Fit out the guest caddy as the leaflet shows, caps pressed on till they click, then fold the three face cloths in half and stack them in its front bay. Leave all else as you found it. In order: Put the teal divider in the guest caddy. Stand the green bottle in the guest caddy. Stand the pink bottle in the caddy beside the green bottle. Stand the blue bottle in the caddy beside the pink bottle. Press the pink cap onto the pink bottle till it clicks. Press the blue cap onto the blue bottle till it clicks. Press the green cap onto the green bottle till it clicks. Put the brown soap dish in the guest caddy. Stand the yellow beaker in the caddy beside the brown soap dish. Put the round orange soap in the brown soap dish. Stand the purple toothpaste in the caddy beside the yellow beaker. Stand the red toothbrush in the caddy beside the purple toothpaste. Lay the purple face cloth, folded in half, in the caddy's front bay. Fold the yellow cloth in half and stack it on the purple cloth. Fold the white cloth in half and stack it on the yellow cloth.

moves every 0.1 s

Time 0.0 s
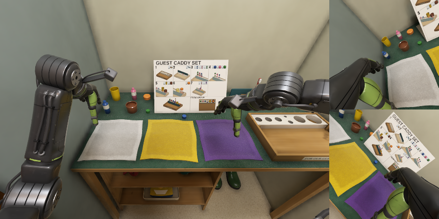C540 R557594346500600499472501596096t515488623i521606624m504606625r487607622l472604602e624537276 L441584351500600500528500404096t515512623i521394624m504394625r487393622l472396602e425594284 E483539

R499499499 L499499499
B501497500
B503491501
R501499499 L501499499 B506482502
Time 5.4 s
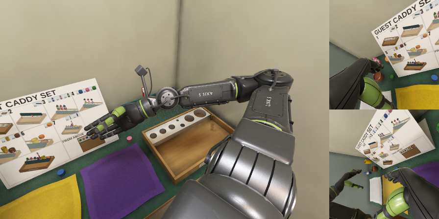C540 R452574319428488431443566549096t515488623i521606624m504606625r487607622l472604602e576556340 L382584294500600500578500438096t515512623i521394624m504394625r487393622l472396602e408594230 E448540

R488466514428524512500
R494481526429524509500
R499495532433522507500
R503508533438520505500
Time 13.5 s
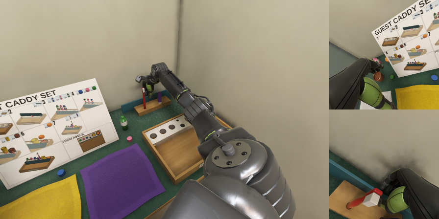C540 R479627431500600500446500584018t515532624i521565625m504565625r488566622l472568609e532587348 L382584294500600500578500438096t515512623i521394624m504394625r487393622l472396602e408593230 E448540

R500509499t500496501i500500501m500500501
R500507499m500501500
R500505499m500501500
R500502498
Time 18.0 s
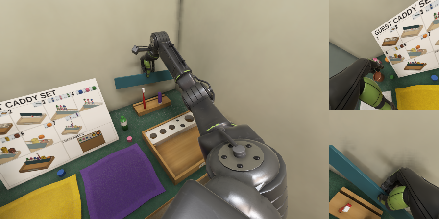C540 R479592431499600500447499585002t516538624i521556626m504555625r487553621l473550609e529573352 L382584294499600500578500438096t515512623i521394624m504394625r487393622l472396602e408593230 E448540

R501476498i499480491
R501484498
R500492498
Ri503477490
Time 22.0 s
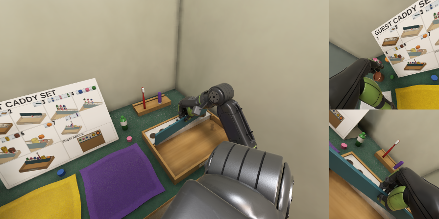C540 R524616371496600507430492571002t517538624i526555626m504555625r488554622l473551609e574616302 L382584294500600500578500438096t515512623i521394624m504394625r487393622l472396602e407593231 E448540

R501499499501503499500
R500499499500503499500
R500499499501503499500i499479491
R501499499501503499500
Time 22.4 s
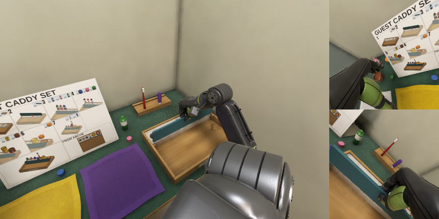C540 R525616372498600508433493573002t515538624i519556626m504555625r488553621l473551609e574616302 L382584294499600500578500438096t515512623i521394624m504394625r487393622l472396602e407593231 E448540

R501499498501503499500
R501499498501503499500t503527488i501478490
R501499499501503499500
R501499499501503499500
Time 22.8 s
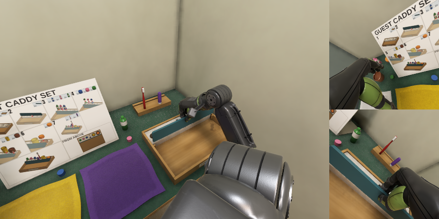C540 R525617372500600509436493576002t515538624i521555626m504555625r488553621l473551609e574617301 L382584294499600500578500438096t515512623i521394624m504394625r487393622l472396602e408593231 E448540

R500499499501503499500i498480491
R500499499501503499500
R500499499501504499500
R501499499501504499500t501530487i493484493
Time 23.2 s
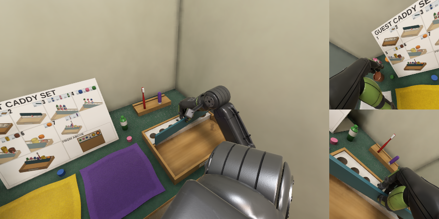C540 R525617372502599511440493579002t516536624i527552626m504555625r488555622l473551609e574617301 L382584294499600500578500438096t515512623i521394624m504394625r487393622l472396602e408593231 E448540

R501499499501503499500
R501499499500502499500
Rt505528487i499480491
Ri501478490
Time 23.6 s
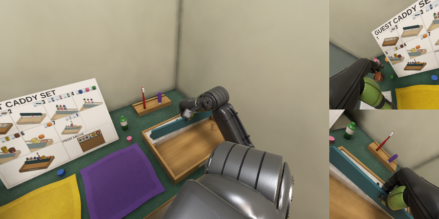C540 R526617372503599511442493581002t514538624i519556626m504555625r488553621l473551609e574617301 L382584294499600500578500438096t515512623i521394624m504394625r487393622l472396602e408593231 E448540

hold
Rt503528487i498480491
hold
hold
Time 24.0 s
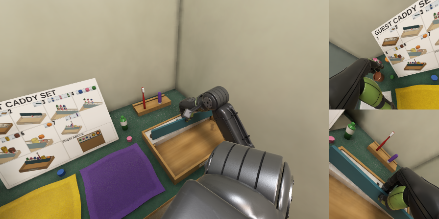C540 R526617372503599511442493581002t515538624i516555626m504554625r488552621l473551609e574617301 L382584294500600500578500438096t515512623i521394624m504394625r487393622l472396602e408593231 E448540

Ri503479490
hold
hold
hold
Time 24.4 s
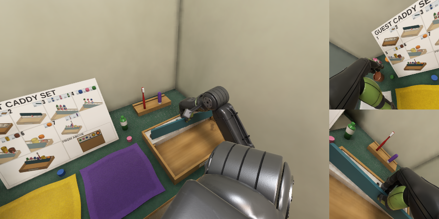C540 R526617372503599511442493581002t517538624i521555626m504554625r488553621l473551609e574617301 L382584294499600500578500438096t515512623i521394624m504394625r487393622l472396602e408593231 E448540

hold
Rt500528487i498480491r500498499
hold
hold
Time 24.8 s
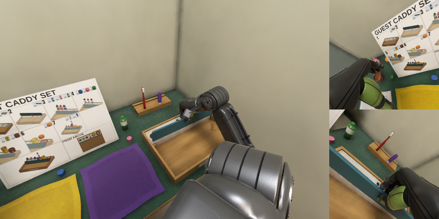C540 R526617372503599511442493581002t517537624i524554626m504554625r487554621l473551609e574617301 L382584294499600500578500438096t515512623i521394624m504394625r487393622l472396602e408593231 E448540

Ri496482492
hold
hold
hold
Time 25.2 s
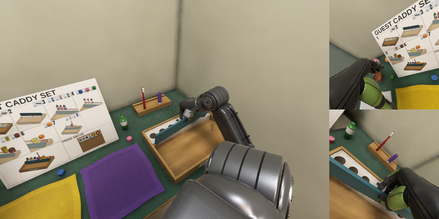C540 R526617372503599511442493581002t516536625i528552625m504554625r487555622l473551609e574617301 L382584294499600500578500438096t515512623i521394624m504394625r487393622l472396602e408593231 E448540

hold
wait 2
Rt502530486i491483492r501494498
hold
hold
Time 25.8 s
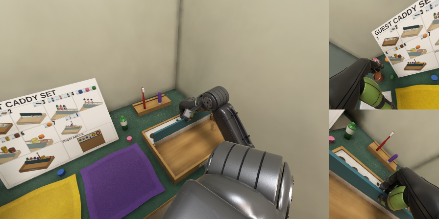C540 R526617372503599511442493581002t514537624i523554626m504554625r487554622l473551609e574617301 L382584294499600500578500438096t515512623i521394624m504394625r487393622l472396602e408593231 E448540

Rt503525489i496483492m501495497r501496498
Rt503521492i497484493m501496498
Rt503518493i496485494m500497498r500497499
Rt502517494i495487494m500498499r500498499l500501500
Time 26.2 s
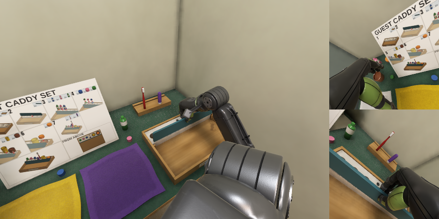C540 R526617372503599511442493581003t515537624i520555626m504554625r488553621l473551609e574617301 L382584294500600500578500438096t515512623i521394624m504394625r487393622l472396602e408593231 E448540

Rt502516495i498488495
Rt502514495i501489495
Ri501489496
Rt502514495i500490496m500499499r500499500
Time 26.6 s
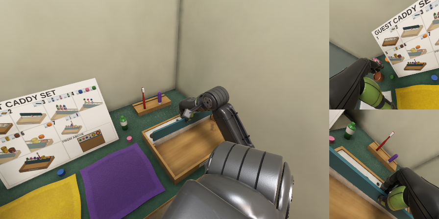C540 R526617372503599511442493581003t515536624i521554626m505555625r488554621l473552609e574617301 L382584294499600500578500438096t515512623i521394624m504394625r487393622l472396602e408593231 E448540

Rl500501500
Rt502513496
hold
hold
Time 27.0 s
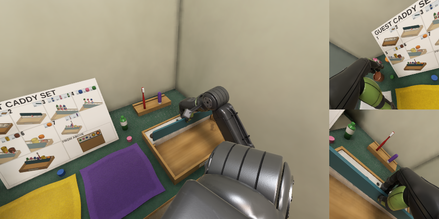C540 R526617372503599511442493581004t515536624i521555626m505555625r487554622l473553609e574617301 L382584294499600500578500438096t515512623i521394624m504394625r487393622l472396602e408593231 E448540

Rl500501500
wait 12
R500499498
R499500498500500499500
R499501498500499498500
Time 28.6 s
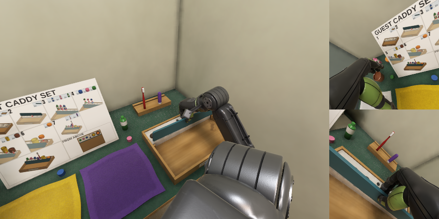C540 R525618372504599511442494581004t515536625i521555626m505555625r487554622l473554609e574617301 L382584294499600500578500438096t515512623i521394624m504394625r487393622l472396602e407593231 E448540

R499500498m500499500r500498499l500501500
R499500498499499499500
R499500498
R499501499500500499500
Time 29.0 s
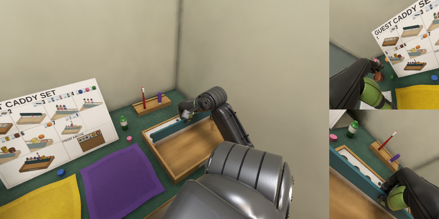C540 R525618371505599510441495581004t515536625i521555626m505555625r487553621l473555609e574616301 L382584294500600500578500438096t515512623i521394624m504394625r487393622l472396602e408593231 E448540

R499501498500500499500
hold
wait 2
R500498499
R500498500500499500500
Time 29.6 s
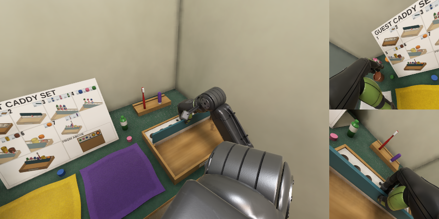C540 R525619371506599509441496580004t515536625i521555626m505555625r487553621l473555609e574617301 L382584294499600500578500438096t515512623i521394624m504394625r487393622l472396602e408593231 E448540

R499498500499499499500
hold
R500499499499499500500
R500499499
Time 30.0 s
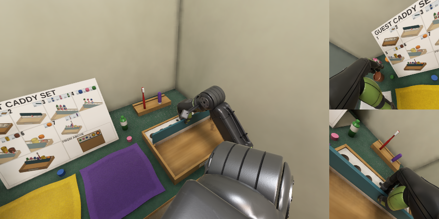C540 R525619371507599508440498580004t515536625i521555626m505555625r487553621l473555609e574616302 L382584294500600500578500438096t515512623i521394624m504394625r487393622l472396602e408593231 E448540

hold
R499500499
R499501499
R500502499
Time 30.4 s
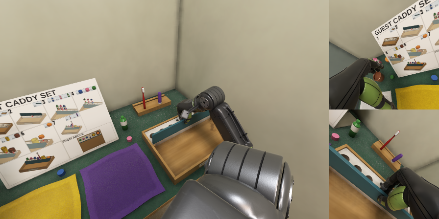C540 R524620372507599508439498579004t515536625i521555626m505555625r487553621l473555609e574616302 L382584294499600500578500438096t515512623i521394624m504394625r487393622l472396602e408593231 E448540

R501501498
hold
R501499497
R502499497
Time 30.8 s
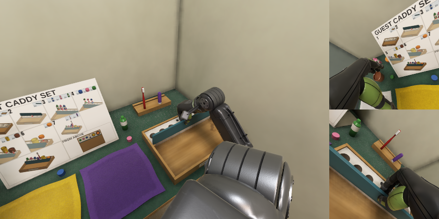C540 R525621371507599508439498579004t515536625i521555626m505555625r487553621l473555609e574616301 L382584294500600500578500438096t515512623i521394624m504394625r487393622l472396602e408593231 E448540

R502499497
R501500498
hold
R500501499
R500502499
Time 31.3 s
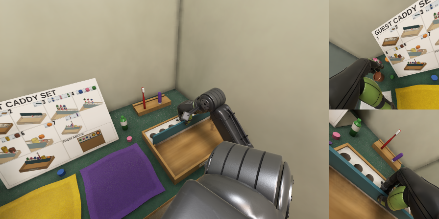C540 R525621371507599508439498579004t515536625i521554626m505555625r487553621l473555609e574617301 L382584294499600500578500438096t515512623i521394624m504394625r487393622l472396602e408593231 E448540

R500498499
hold
R500499499
hold
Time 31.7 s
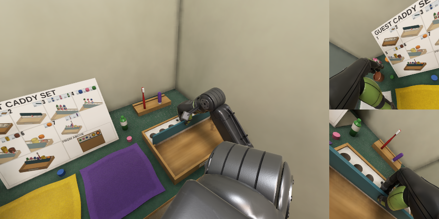C540 R525621371507599508439498579004t515536625i521554626m505555625r487553621l473555609e574617301 L382584295499600500578500438096t515512623i521394624m504394625r487393622l472396602e408593231 E448540

hold
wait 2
R501499499
R501500499499500500500
R501501500
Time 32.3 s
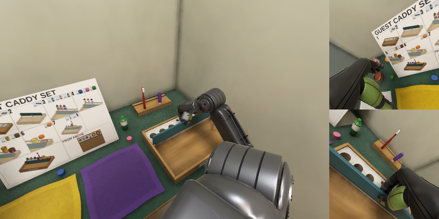C540 R525621371507599508439498579004t515536625i521555626m505555625r487553621l473555609e574617301 L382584294500600500578500438096t515512623i521394624m504394625r487393622l472396602e408593231 E448540

R500502500
R501502500499500500500
R501502500
R501502500
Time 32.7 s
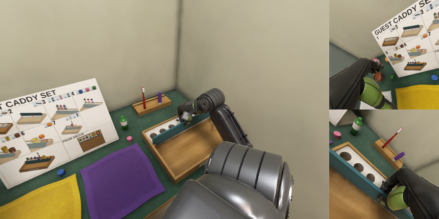C540 R525623371507600506439499579003t517536625i521555626m505555625r487553621l473555609e574617301 L382584294500600500578500438096t515512623i521394624m504394625r487393622l472396602e408593231 E448540

R501503499
R501503499t500514495i500491497l500501500
R501503500
R501503500
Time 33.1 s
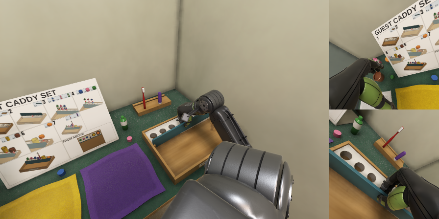C540 R525624371506600506439499579003t517537624i521555626m505555625r487553621l473556609e574617300 L382584295500600500578500438096t515512623i521394624m504394625r487393622l472396602e408593231 E448540

R502503499
R502504499t498513496i499490496l500501500
R501504499
R501504499
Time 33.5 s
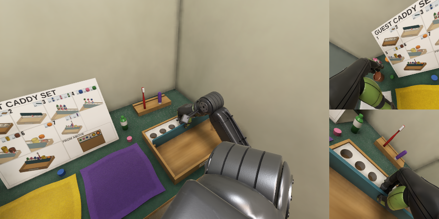C540 R525626371507600506439499580003t517537625i522555626m505555625r487553621l473557609e574618299 L382584295500600500578500438096t515512623i521394624m504394625r487393622l472396602e408593231 E448540

R501504499
R500503499
R500502499
R500501499
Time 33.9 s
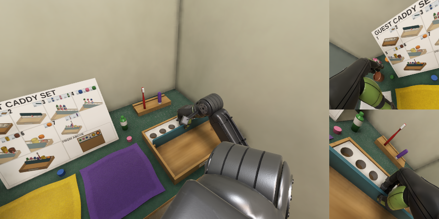C540 R525628372507600506439499579003t516537625i522555626m505555625r487553621l473557609e574618298 L382584295499600500578500438096t515512623i521394624m504394625r487393622l472396602e408593231 E448540

hold
hold
R500499499
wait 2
R500499499t498513495r501498499l499501500
R500498499
hold
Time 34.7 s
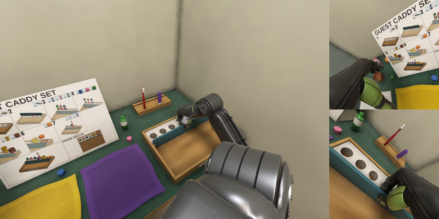C540 R525628371507600506439500580003t516536624i522555626m505555625r488553621l472558609e574618298 L382584295500600500578500438096t515512623i521394624m504394625r487393622l472396602e408593231 E448540

hold
Rr500499500
hold
Rt498507498i499495498m500499500
Rt500501500i500499500m500499500r500500499
Rt500498500i500502500m500502500r500502500l500502500
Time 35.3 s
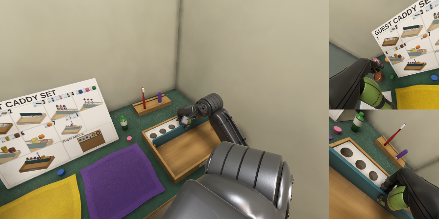C540 R525628371507600506439499580004t516536625i521555626m505555626r488554621l472558609e574618298 L382584294500600500578500438096t515512623i521394624m504394625r487393622l472396602e408593231 E448540

Rt500496500i500504500m500504500r500504500l500504500
Rt500491500i500511500m500510500r500511500l500508500
Rt499480499i500522499m500520500r500516500l500520501
Rt499482500i500517500m500516500r500521500l500516501
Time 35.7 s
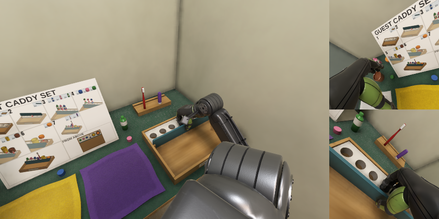C540 R525628372507600506439499579033t516522625i522571626m504570626r488567621l472572610e574618298 L382584294499600500578500438096t515512623i521394624m504394625r487393622l472396602e408593231 E448540

Ri499513500m500513500l500513500
Ri499505500m500507500r500509500l500506499
Rt500499500
Rl500502500
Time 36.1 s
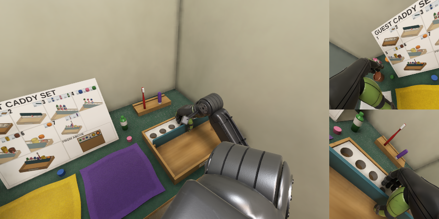C540 R525628372507600506439499579050t515514625i521579626m504580626r488579621l472582609e574618298 L382584294500600500578500438096t515512623i521394624m504394625r487393622l472396602e408593231 E448540

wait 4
R500496498
R500491498
R500485498
R500481498
